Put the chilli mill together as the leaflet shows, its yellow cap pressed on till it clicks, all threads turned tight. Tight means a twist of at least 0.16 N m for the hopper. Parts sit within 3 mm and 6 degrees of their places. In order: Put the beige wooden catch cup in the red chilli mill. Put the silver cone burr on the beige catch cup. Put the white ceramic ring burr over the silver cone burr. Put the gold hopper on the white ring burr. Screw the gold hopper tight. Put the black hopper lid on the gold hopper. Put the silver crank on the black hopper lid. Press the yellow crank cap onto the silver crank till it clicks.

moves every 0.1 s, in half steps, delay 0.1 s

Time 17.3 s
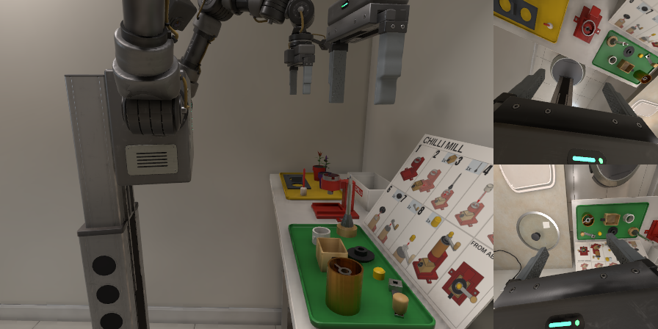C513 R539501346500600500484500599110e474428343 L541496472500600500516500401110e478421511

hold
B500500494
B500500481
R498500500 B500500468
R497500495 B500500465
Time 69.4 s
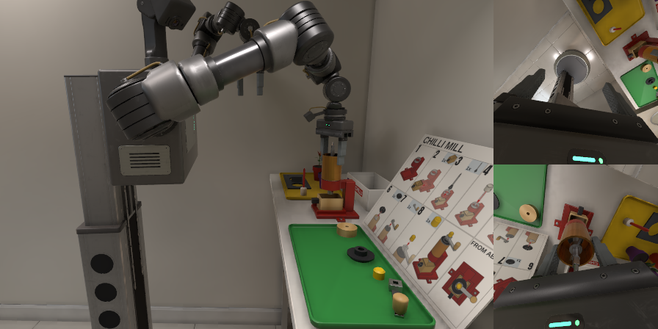C513 R567548469500600500460500592060e533465418 L504496525500600500558500419110e464427577

hold
hold
hold
R500500500500500500512
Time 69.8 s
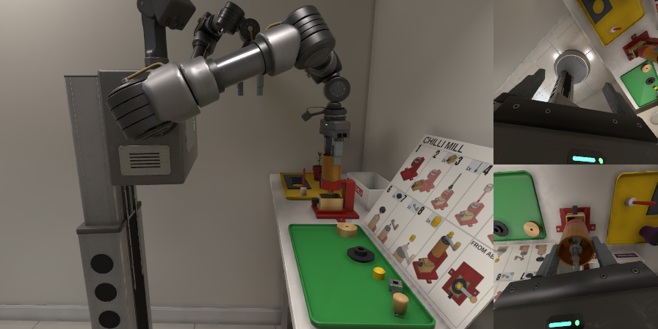C513 R567548469500600500485500599060e534467418 L504496525500600500558500419110e463427577

hold
hold
hold
R500500500498496500500
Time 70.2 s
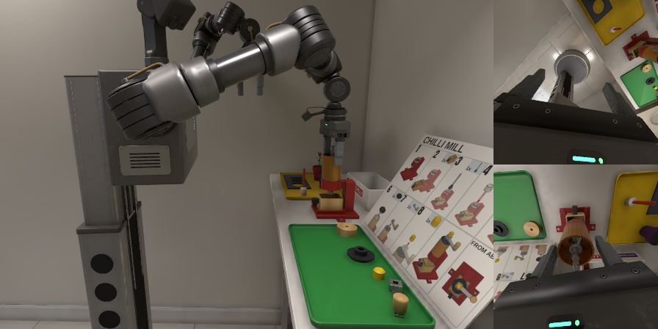C513 R567548469500600500485500599072e534467418 L504496525500600500558500419110e464427577

R500500500498476500500
R500500500500452500500
R500500500500420500500e489478502
R500500500500398500500
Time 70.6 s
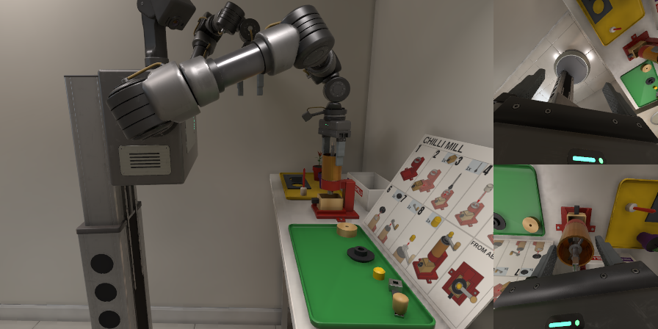C513 R567548469500600500471500596072e534467418 L504496525500600500558500419110e464427577

R498498500500384500500
R498498500500380500500
R500500500500378500500e484472508
R500500500500380500500
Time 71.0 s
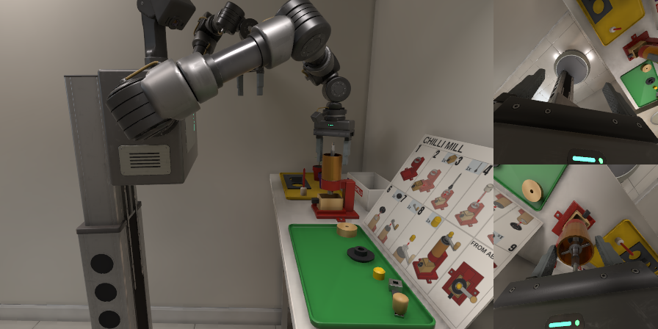C513 R567548469500600500415500553072e531462419 L504496525500600500558500419110e464427577

R500500500500380500500
R498500500500378500500e488484505
R500498500500380500500e495494503
R500498500500380500500e500500500
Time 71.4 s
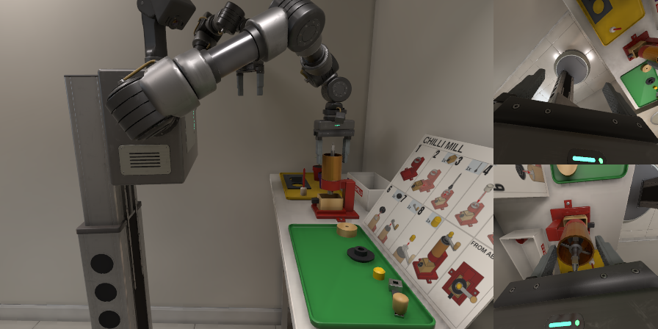C513 R567548470500600500403500477072e528457421 L504496525500600500558500419110e464427577

R500500500500378500500e500500500
R500500498500378500500e500500500
R500500498500380500500e500500500
R500500500500380500500e500500500
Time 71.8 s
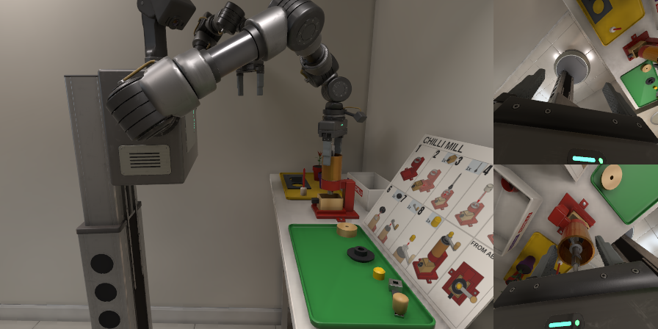C513 R567548470500600500440500420072e528457421 L504496525500600500558500419110e464427577

R498500500500380500500e500500500
R498500500500380500500e500500500
R500500500500380500500e500500500
R500500500500382500500e500500500
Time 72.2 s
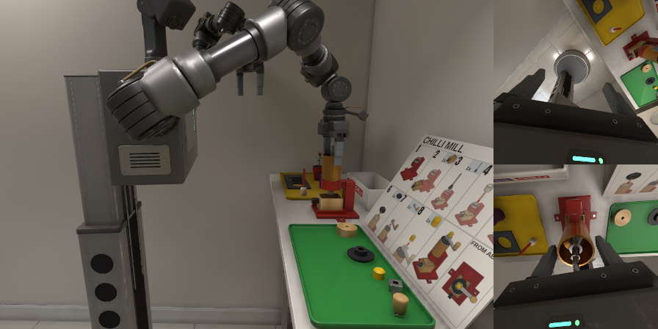C513 R567548469500600500524500403072e528457421 L504496525500600500558500419110e464427577

R500500500500400500500e500500500
R500500498500426500500
R500498498500460500500
hold
